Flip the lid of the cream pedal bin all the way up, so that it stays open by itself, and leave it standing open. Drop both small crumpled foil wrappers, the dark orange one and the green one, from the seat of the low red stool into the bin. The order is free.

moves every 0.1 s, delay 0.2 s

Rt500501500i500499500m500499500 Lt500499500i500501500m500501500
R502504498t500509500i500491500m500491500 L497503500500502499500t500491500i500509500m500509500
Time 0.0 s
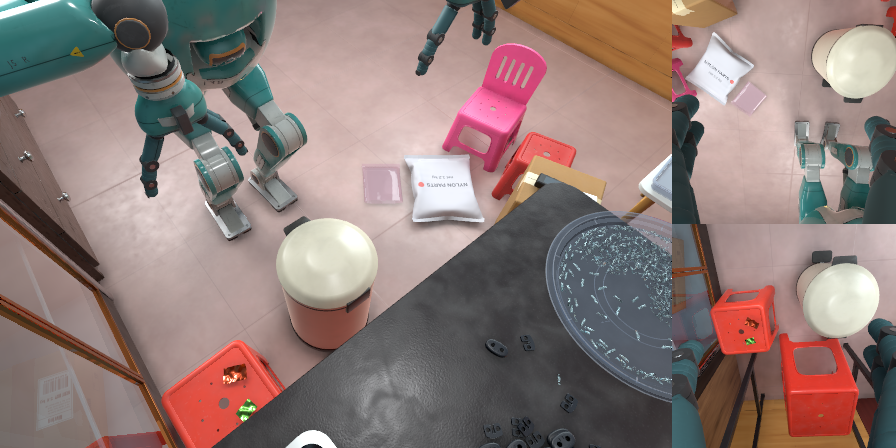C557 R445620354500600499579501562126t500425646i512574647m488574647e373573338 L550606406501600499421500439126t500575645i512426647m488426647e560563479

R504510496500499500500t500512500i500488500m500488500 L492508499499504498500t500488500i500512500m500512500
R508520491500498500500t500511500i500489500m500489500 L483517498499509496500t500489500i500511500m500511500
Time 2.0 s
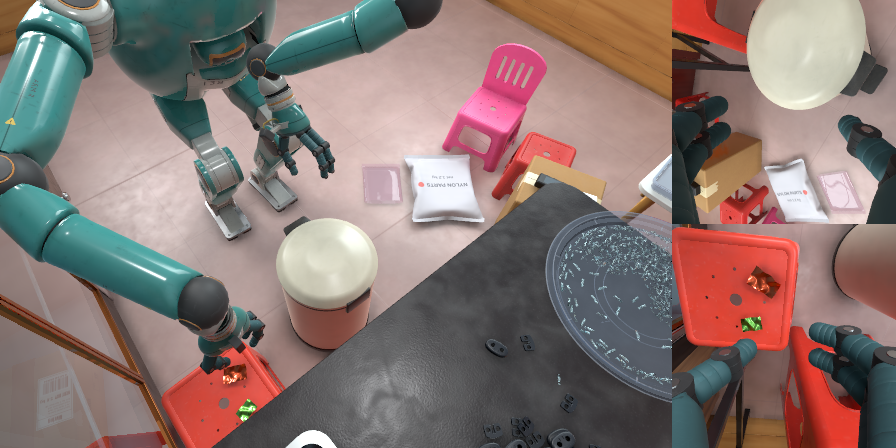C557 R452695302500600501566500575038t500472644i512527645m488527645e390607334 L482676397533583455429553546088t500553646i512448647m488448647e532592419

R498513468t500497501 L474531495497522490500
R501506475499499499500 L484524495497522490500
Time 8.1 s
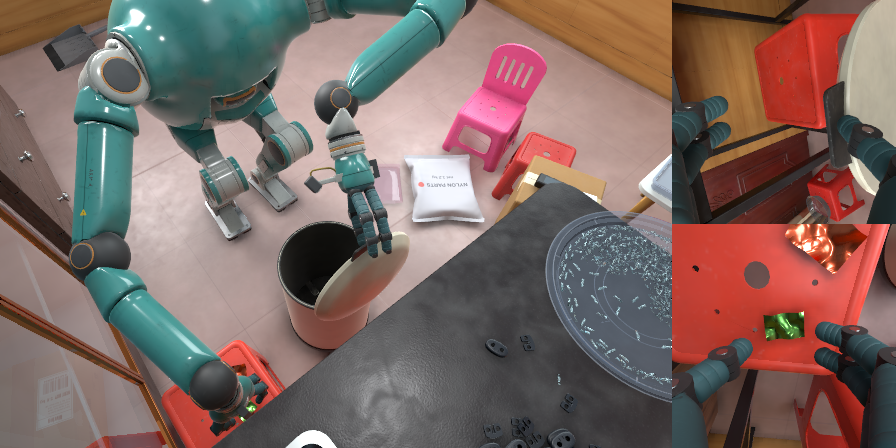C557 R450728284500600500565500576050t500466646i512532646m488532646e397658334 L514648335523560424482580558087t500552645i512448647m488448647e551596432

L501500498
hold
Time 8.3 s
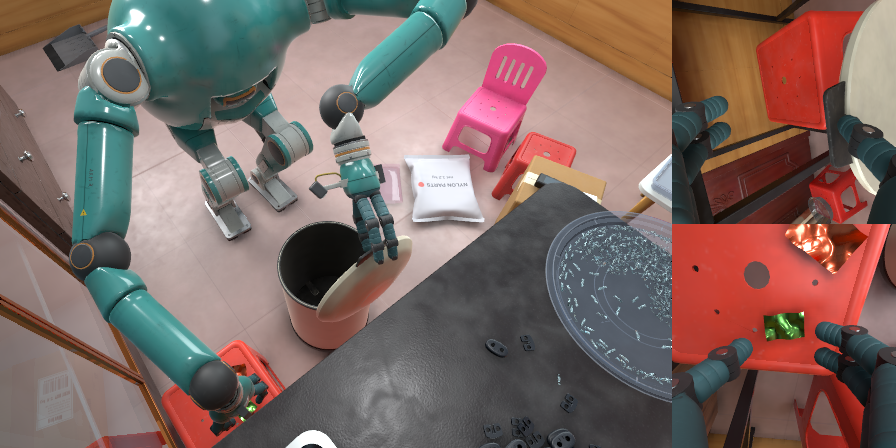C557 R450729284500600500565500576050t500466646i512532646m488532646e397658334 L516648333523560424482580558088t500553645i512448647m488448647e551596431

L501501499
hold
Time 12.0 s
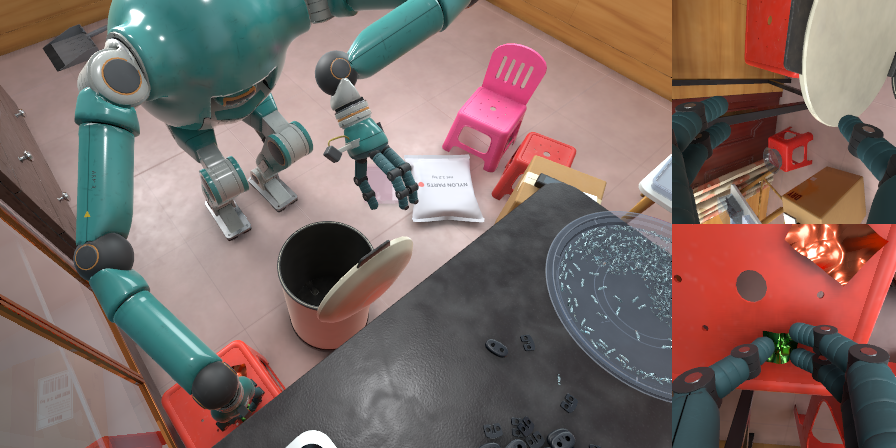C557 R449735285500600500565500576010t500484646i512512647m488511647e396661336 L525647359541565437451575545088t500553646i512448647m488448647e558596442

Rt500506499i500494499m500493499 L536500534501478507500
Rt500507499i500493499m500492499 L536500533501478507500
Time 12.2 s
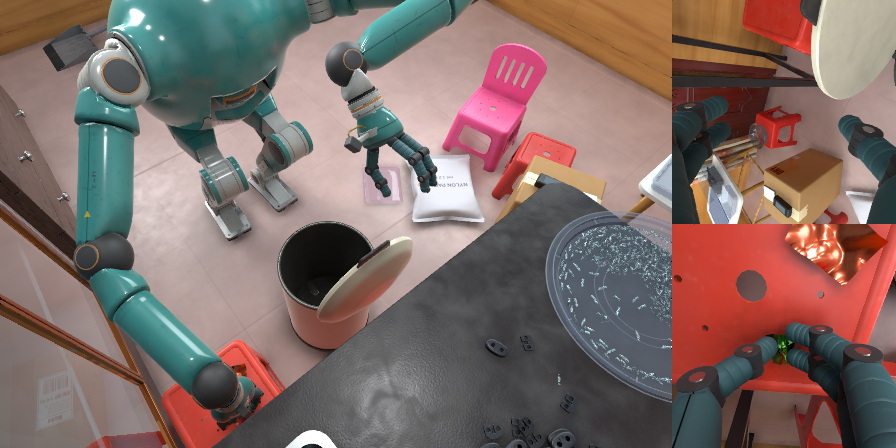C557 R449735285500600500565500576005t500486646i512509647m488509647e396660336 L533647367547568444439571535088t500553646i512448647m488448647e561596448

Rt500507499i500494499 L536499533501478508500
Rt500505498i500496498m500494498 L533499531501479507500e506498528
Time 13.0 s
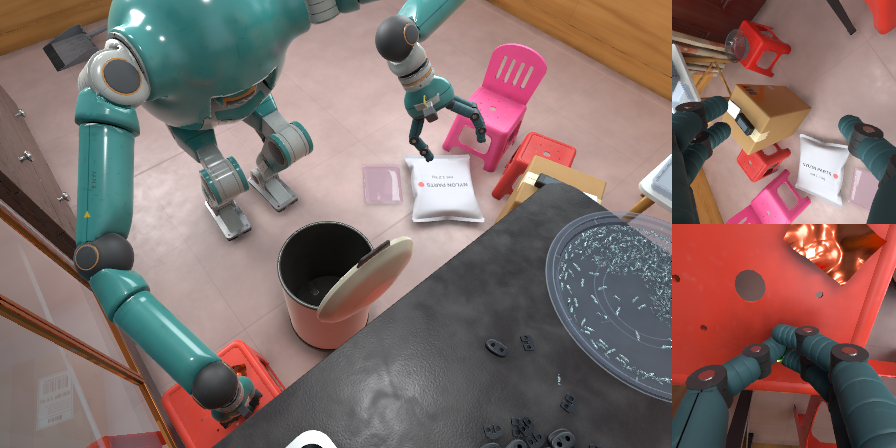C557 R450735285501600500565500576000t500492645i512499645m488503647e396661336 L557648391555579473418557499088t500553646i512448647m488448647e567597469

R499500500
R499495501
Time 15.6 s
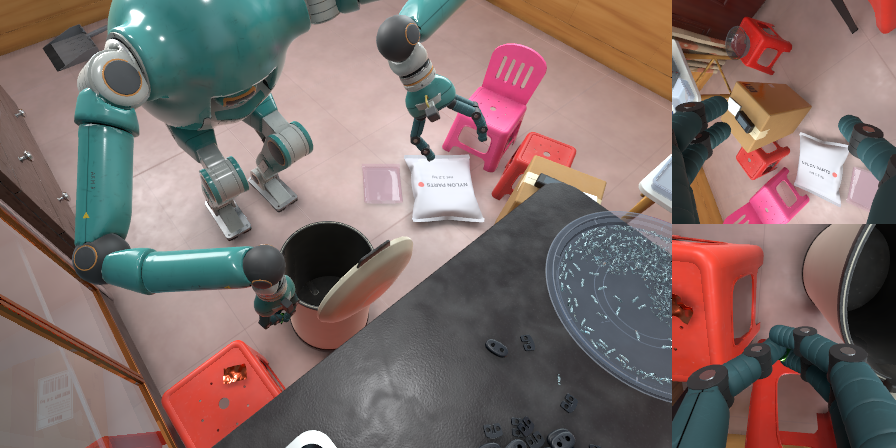C557 R470713330500600500565500576000t500493645i512497644m488503647e396663337 L558647392556579474418557498088t500553646i512448647m488448647e567598469

R521498545e526499503
R521502544e527506508
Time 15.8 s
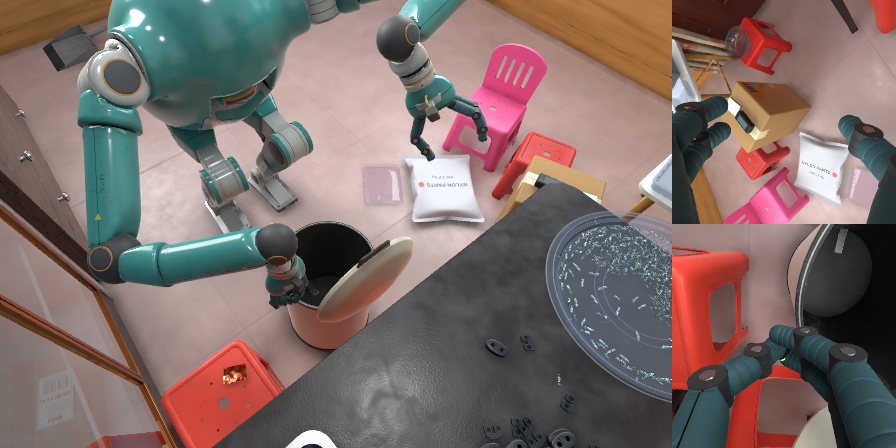C557 R475712341500600500565500576000t500493645i512497644m488503647e401665338 L558647392556579474418557498088t500553646i512448647m488448647e567598469

R519509540
R516516535
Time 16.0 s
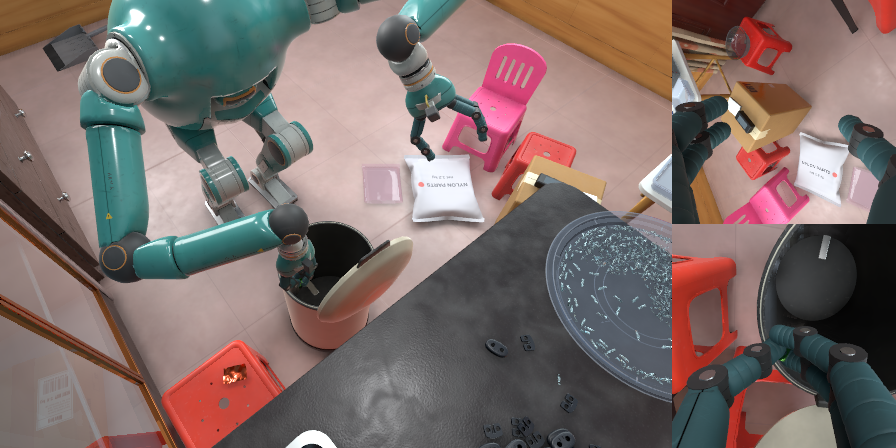C557 R479711351500600500565500576000t500493645i512497644m488503647e406664338 L558647392556579474418557498088t500553646i512448647m488448647e567597469

R512521529
R509521522
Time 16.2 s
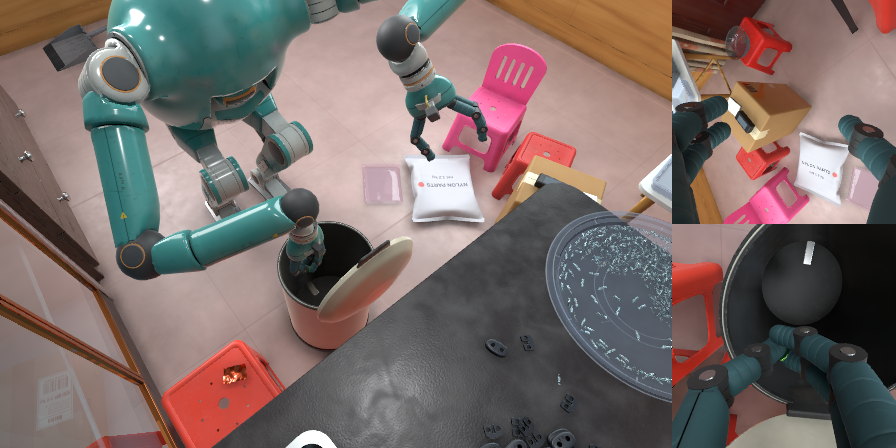C557 R484713360500600500565500576000t500493645i512497644m488503647e412667341 L558648392556579474418557498088t500553646i512448647m488448647e567597469

R507516514
R505510508
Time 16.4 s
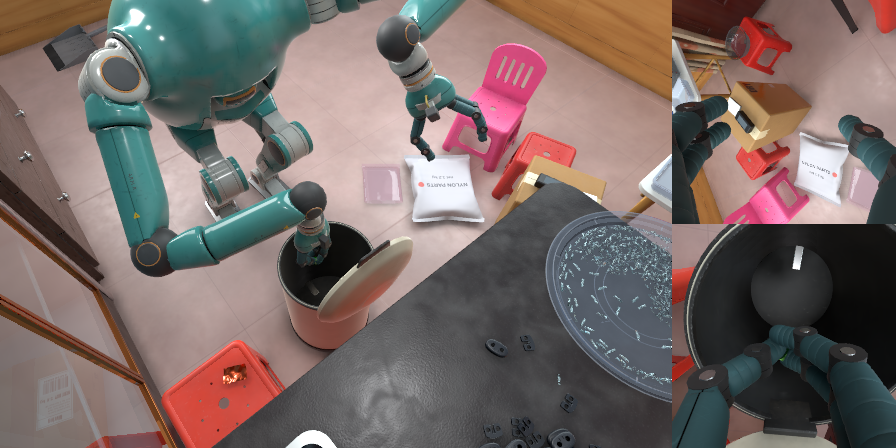C557 R487718366500600500565500576000t500493645i512497644m488503647e416670344 L558648392556579474418557498088t500553646i512448647m488448647e567597469

R502505504
hold
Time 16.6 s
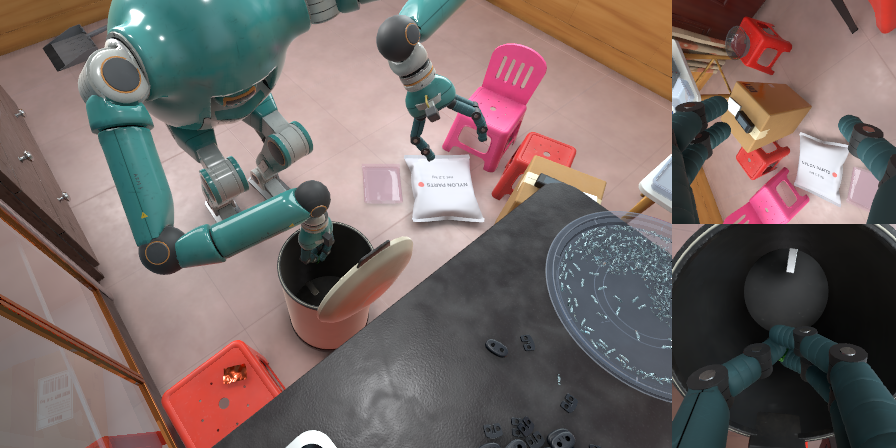C557 R488721370500600500565500576000t500493645i512497644m488503647e417672346 L558647392556579474418557498088t500553646i512448647m488448647e567597469

hold
hold
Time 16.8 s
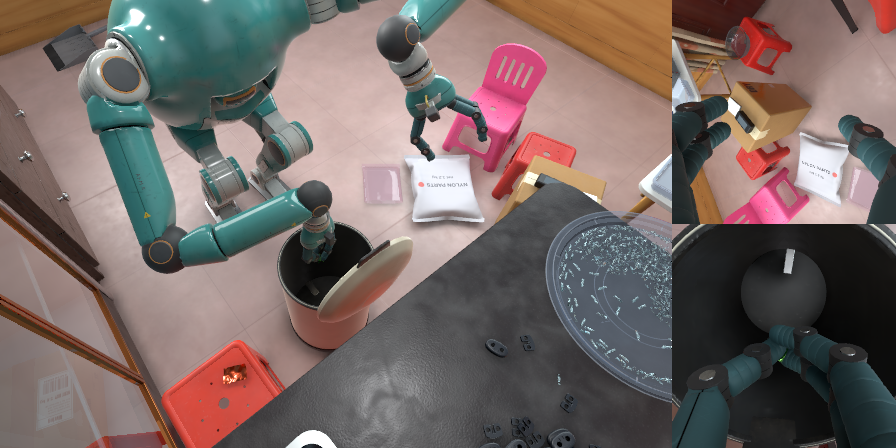C557 R489722371501600500565499576000t500493645i512497644m488503647e418673347 L558647392556579474418557498088t500553646i512448647m488448647e567597469

Rt500508496i500500499m500493496
Rt500499498i500509501m500503498
Rt500491500i500517502m500511499
Rt500488501i500518503m500513500
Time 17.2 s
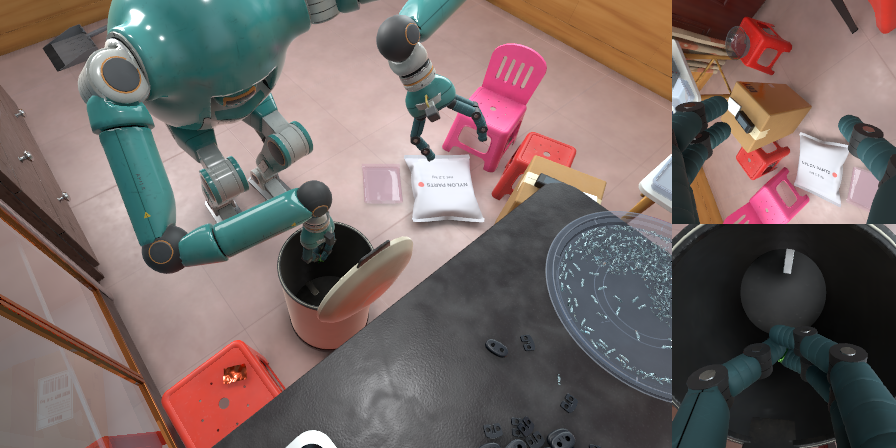C557 R489722371501600500565499576000t500493645i512497644m488503647e418673347 L558647392556579474418557498088t500553646i512448647m488448647e567597469

Rt500489501i500514502m500512500
Rt500495501m500506501
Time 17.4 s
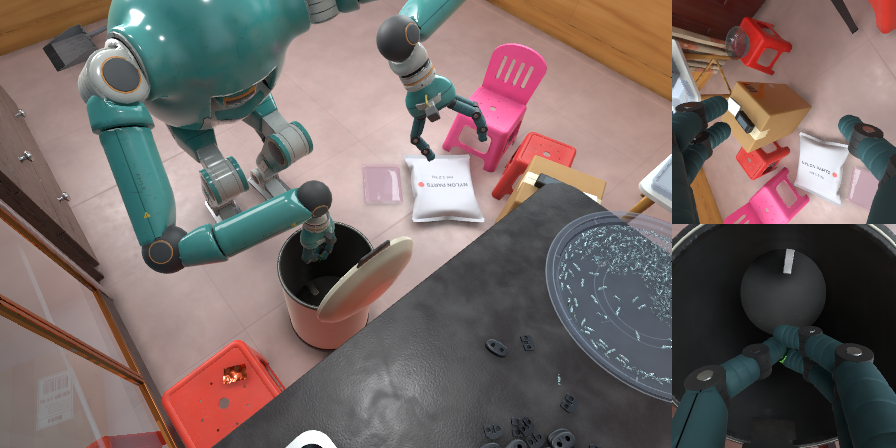C557 R489722371501600500565499576000t500492644i512503644m488506646e418673347 L558647392556579474418557498088t500553646i512448647m488448647e567597469

Rt500499500
hold
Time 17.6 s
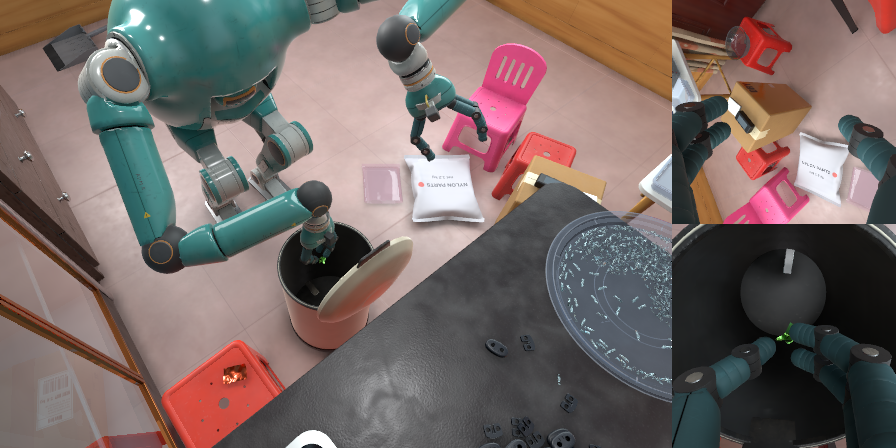C557 R489722371501600500565499576014t500483646i512514647m488515646e418673347 L558647392556579474418557498088t500553646i512448647m488448647e567597469

hold
hold
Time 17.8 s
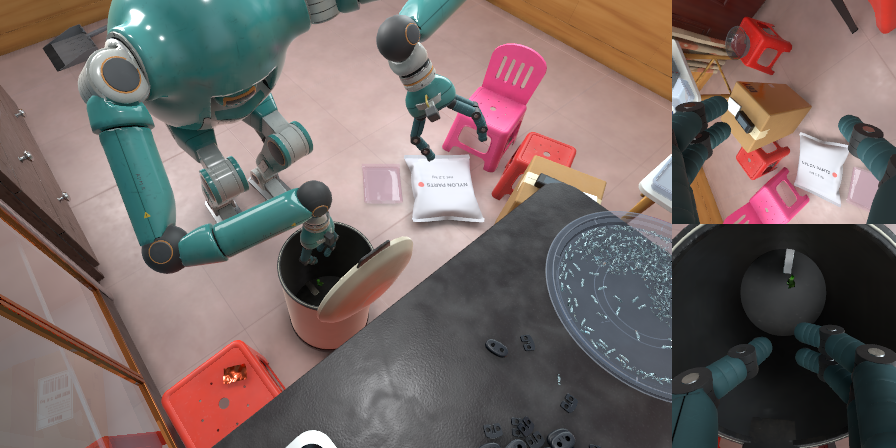C557 R489722371501600500565499576018t500482646i512517646m488517647e418673347 L558647392556579474418557498088t500553646i512448647m488448647e567597469

hold
hold
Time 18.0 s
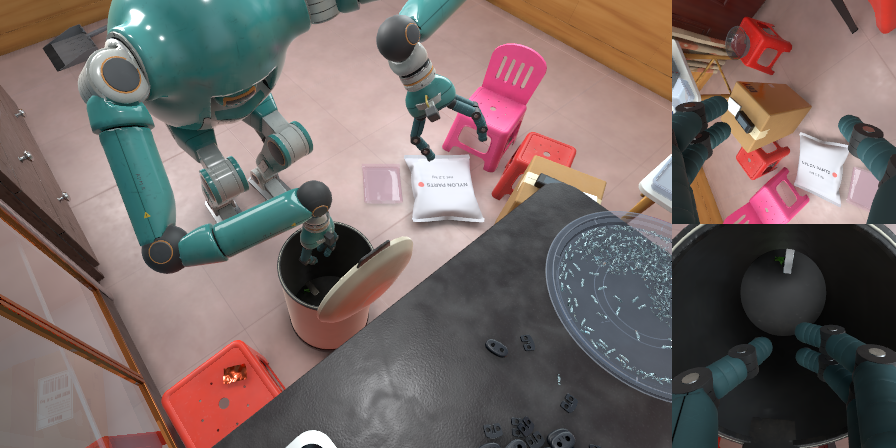C557 R489722371501600500565499576018t500482646i512517646m488517647e418673347 L558647392556579474418557498088t500553646i512448647m488448647e567597469

hold
hold
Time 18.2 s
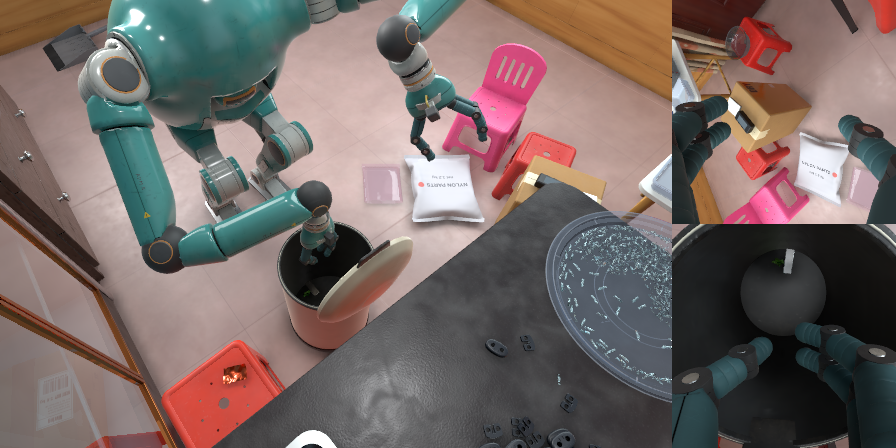C557 R489722371501600500565499576018t500482646i512517646m488517647e418673347 L558647392556579474418557498088t500553646i512448647m488448647e567597469

R500493500t500499500i500501500m500501500
R499485499t500490500i500510500m500510500
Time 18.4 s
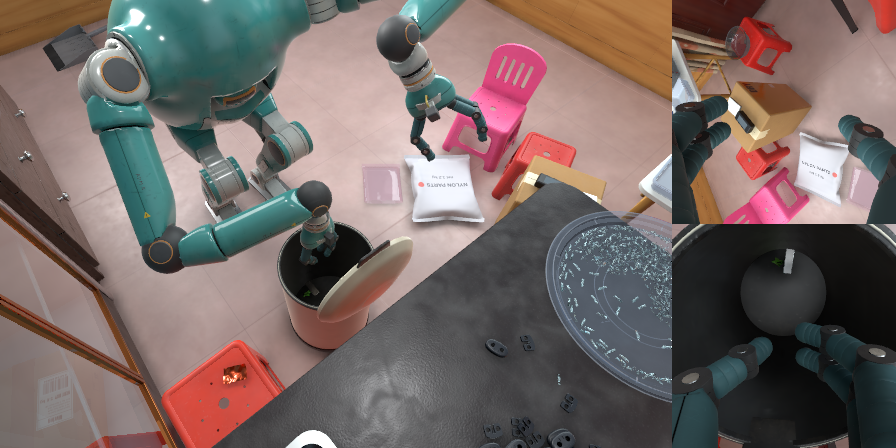C557 R489722371501600500565499576018t500482646i512517646m488517647e418673347 L558647392556579474418557498088t500553646i512448647m488448647e567597469

R496478494t500482500i500518500m500518500e500482487
R492475488500502500500t500479500i500521500m500521500e496476482
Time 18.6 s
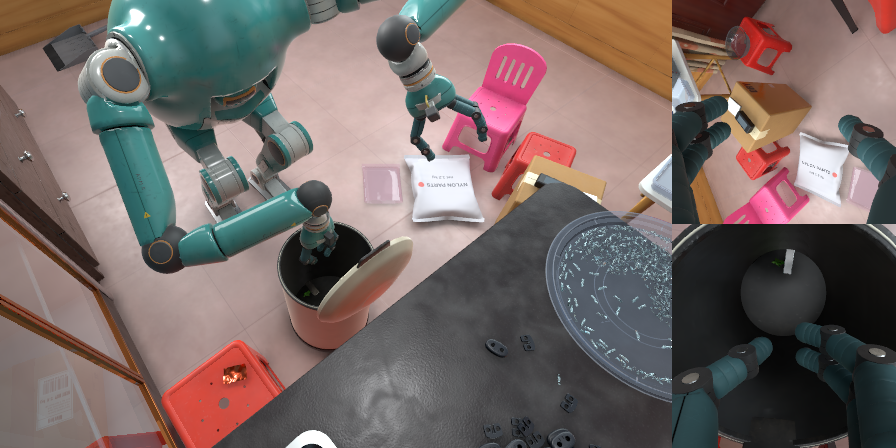C557 R489721371501600500565499576018t500482646i512517646m488517647e418672347 L558647392556579474418557498088t500553646i512448647m488448647e567597469

R484479477500505500500
R477487467500507501500
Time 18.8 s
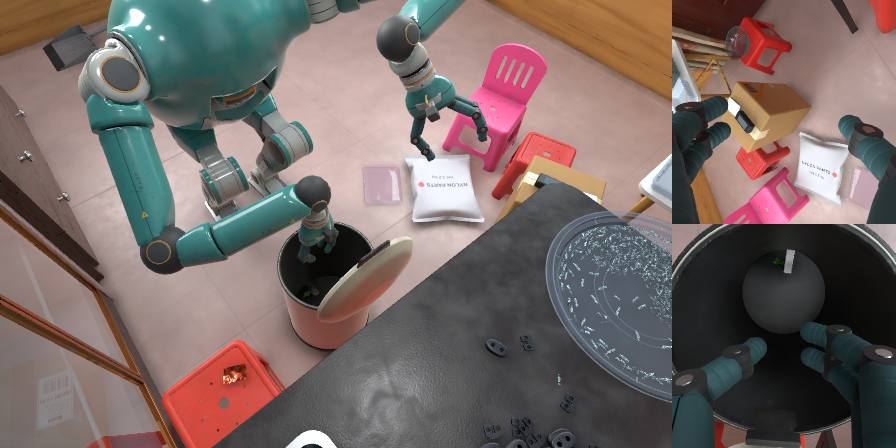C557 R488717370501600500565499576033t500474646i512524647m488524647e418669344 L558647392556579474418557498088t500553646i512448647m488448647e567597469

R473495460500508501500
R471499458500509500500
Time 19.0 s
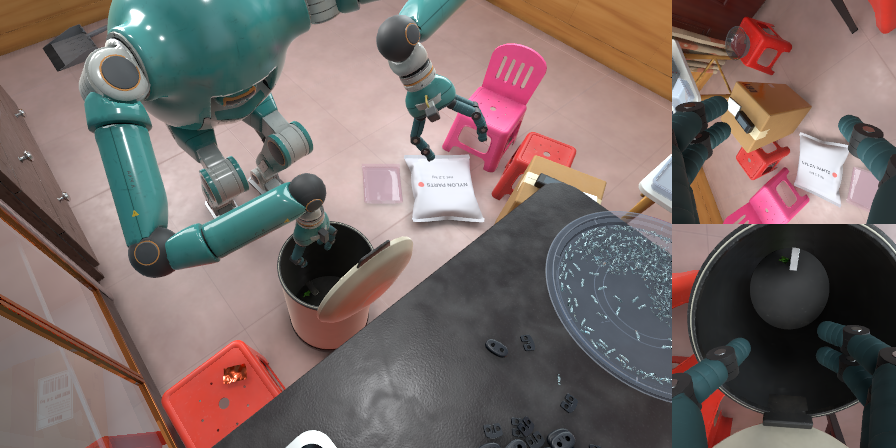C557 R485712365501600500568499574057t500462646i512536647m488536647e415665340 L558648392556579474418557498088t500553646i512448647m488448647e567597469

R470502456500511500500
R470506456500513500500
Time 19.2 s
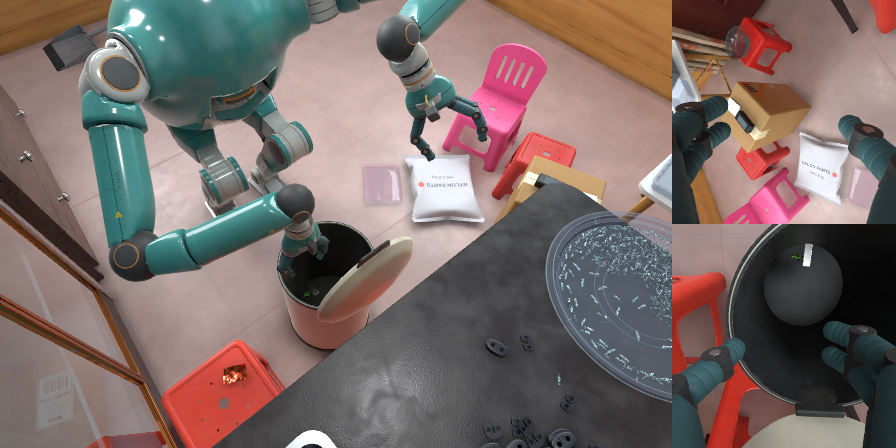C557 R479711357500600500572500570062t500460646i512539647m488539647e407663338 L558647392556579474418557498088t500553646i512448647m488448647e567597469

R470511457500517500500
R471515458500520500500
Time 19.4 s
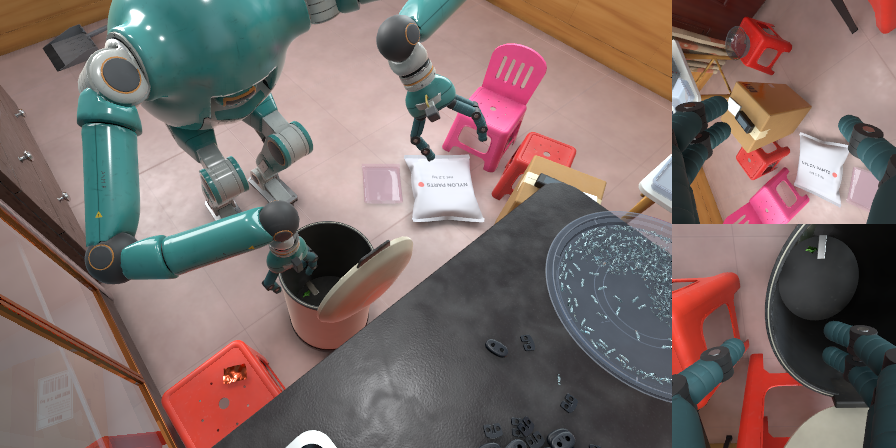C557 R473711347500600500577500563063t500459646i512539647m488539647e399661336 L558647392556579474418557498088t500553646i512448647m488448647e567597469

R472517459500522500500
R472519459500522500500
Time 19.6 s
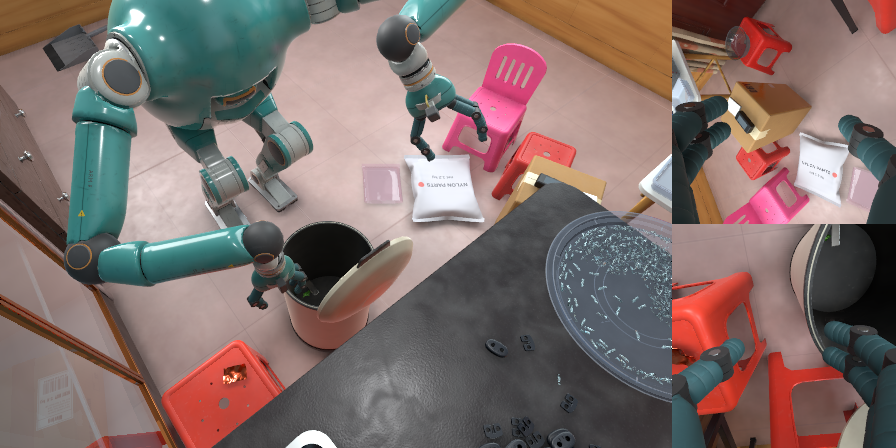C557 R466713337500600500584499554063t500459646i512539647m488539647e391659335 L558647392556579474418557498088t500553646i512448647m488448647e567597469

R475518463500517500500
R477516467499511500500
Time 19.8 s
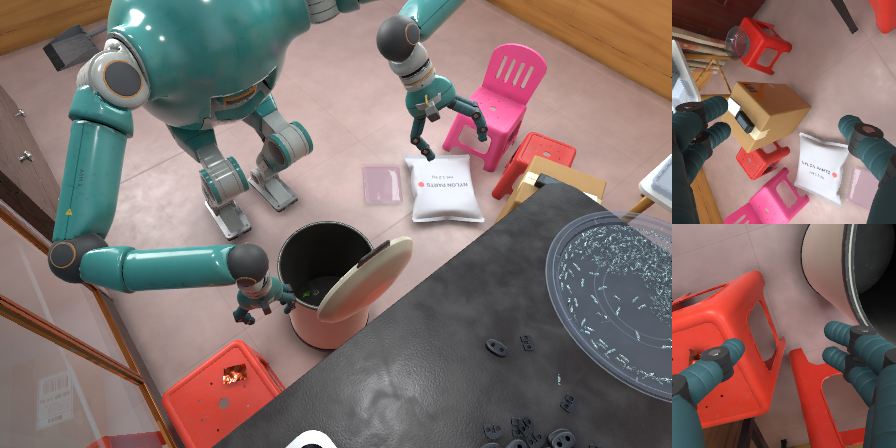C557 R460717328501600500592499539063t500459646i512539647m488539647e385659335 L558647392556579474418557498088t500553646i512448647m488448647e567597469

R480515470499506500500
R481515472499503500500
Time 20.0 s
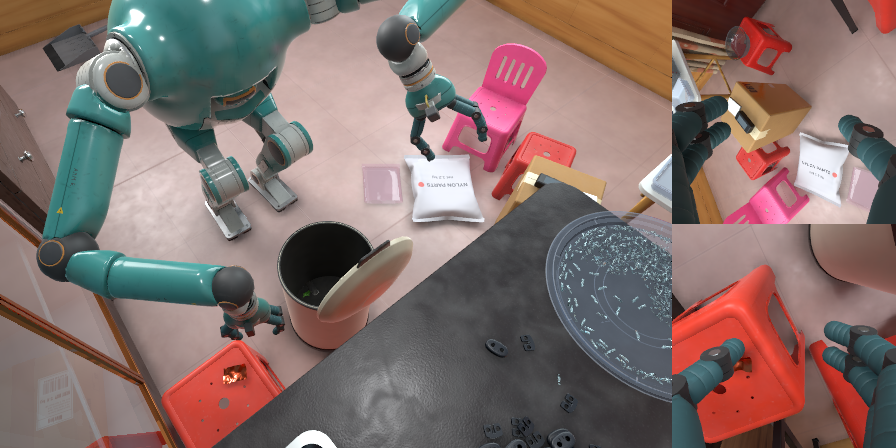C557 R454721320501600501597499526063t500459646i512539647m488539647e381658336 L558647392556579474418557498088t500553646i512448647m488448647e567597469

R483513474500502500500
R484511478500502500500
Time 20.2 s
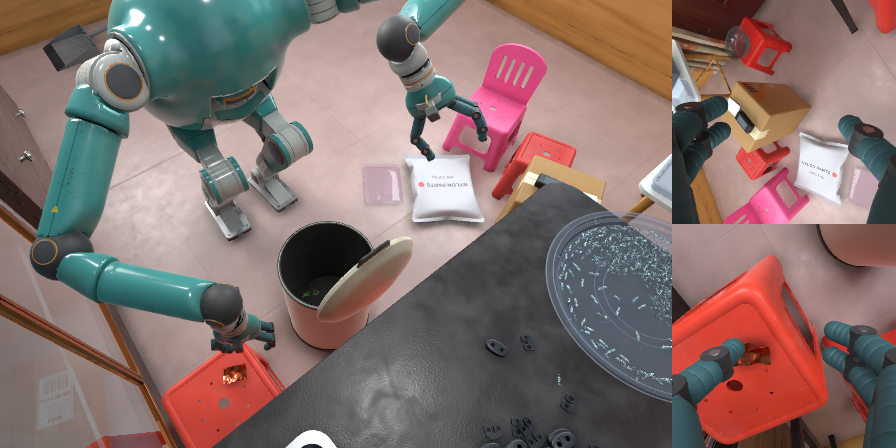C557 R450724314501600500598499521063t500459646i512539647m488539647e379658336 L558647392556579474418557498088t500553646i512448647m488448647e567597469

R488508483
R493506489
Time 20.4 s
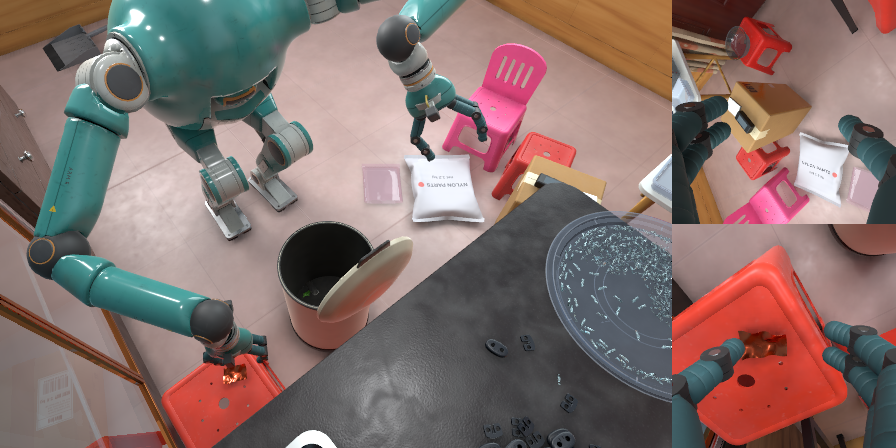C557 R446727308501600500598499520063t500459646i512539647m488539647e377658337 L558647392556579474418557498088t500553646i512448647m488448647e567597469

R497503495
hold
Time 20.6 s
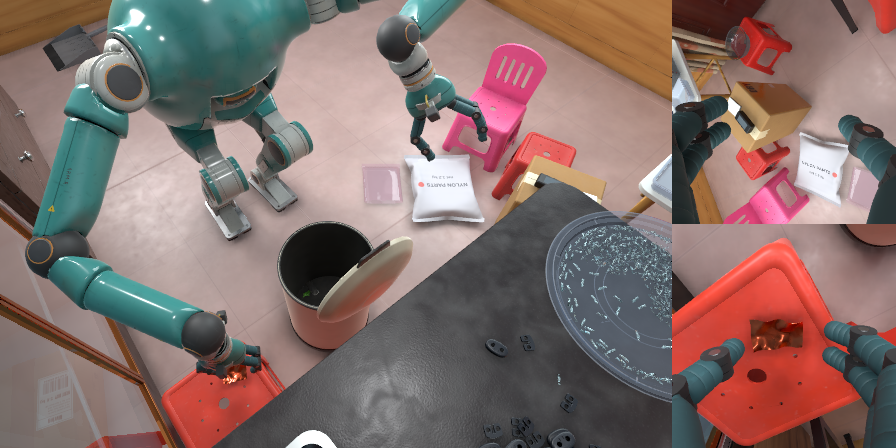C557 R443729304501600500598499519063t500459646i512539647m488539647e377658337 L558647392556579474418557498088t500553646i512448647m488448647e567597469

hold
Rt500504500i500496500m500496500
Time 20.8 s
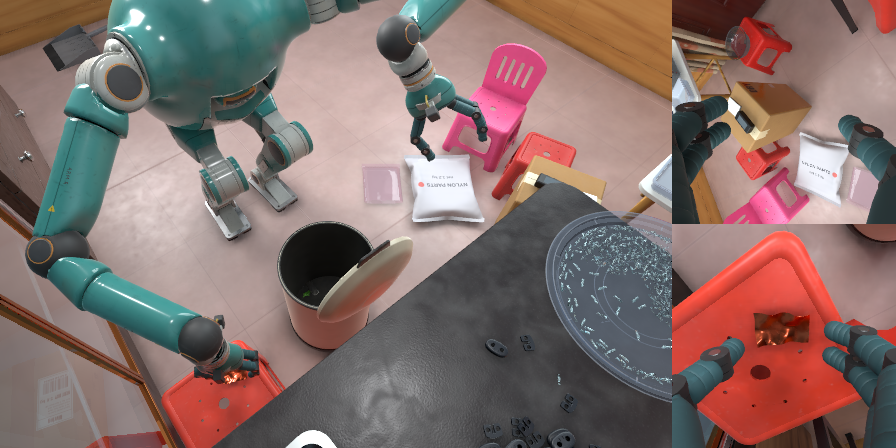C557 R442730303501600500598499519063t500459646i512539647m488539647e377658337 L558647392556579474418557498088t500553646i512448647m488448647e567597469

R500502501t500505500i500495500m500495500
R500504502t500505500i500495500
R499505502t500502500i500498500m500498500
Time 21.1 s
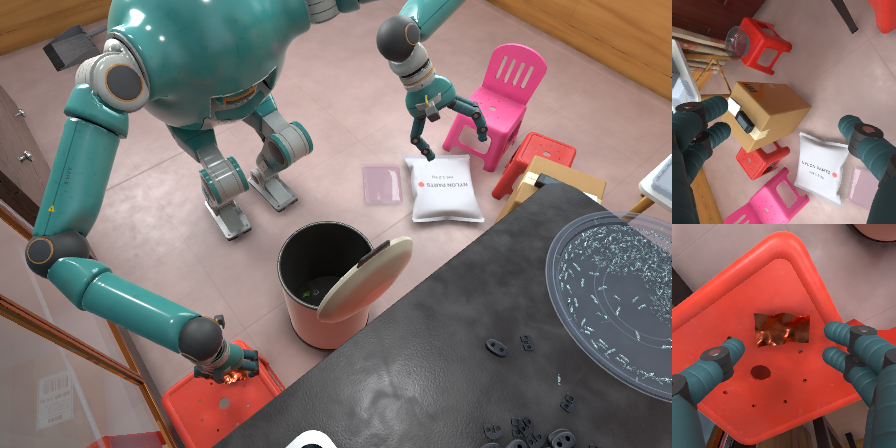C557 R442730303501600500598499519062t500460646i512539647m488539647e377658337 L558647392556579474418557498088t500553646i512448647m488448647e567597469

R499504502t500506499i500495500m500495499
R500505502t500502499i500498500m500498499
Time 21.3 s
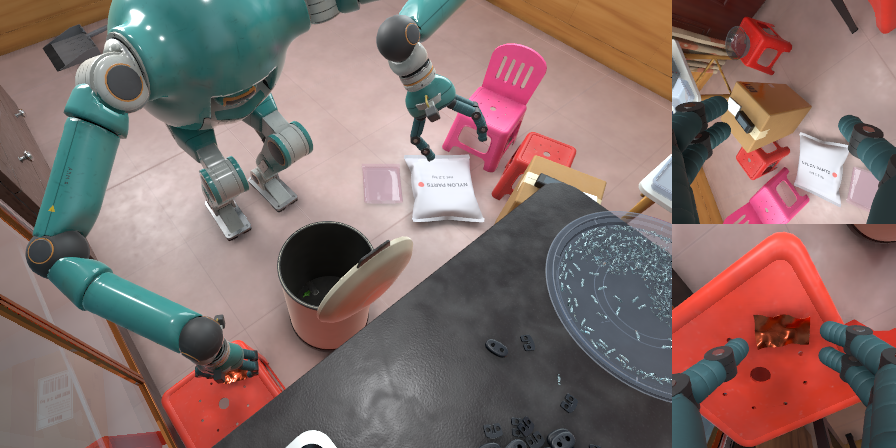C557 R442731303500600500598500519055t500463646i512536647m488536647e377658337 L558647392556579474418557498088t500553646i512448647m488448647e567597469

R500506501t500507499i500495499m500495499
R500506500t500499500i500501500m500501500
